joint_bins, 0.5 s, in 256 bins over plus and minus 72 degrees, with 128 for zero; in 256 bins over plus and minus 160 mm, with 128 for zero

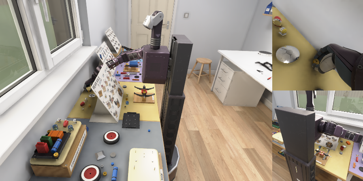R joints 60 47 -83 85 53 -32 36, 573 -163 12, 4 15 -99, 95 31 9, 14, tips 13 28 103, 20 54 104, 5 55 104, -8 34 49, -18 33 45. Torso joints 618. Base. Camera 127 1030 734, 3 -86 -50, -100 -5 3

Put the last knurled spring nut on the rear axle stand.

130 129 129 131 129 125 128 0 128 128 128 128 128 128 128 127 128 128 129 127 128 130 126 128 128 128 128
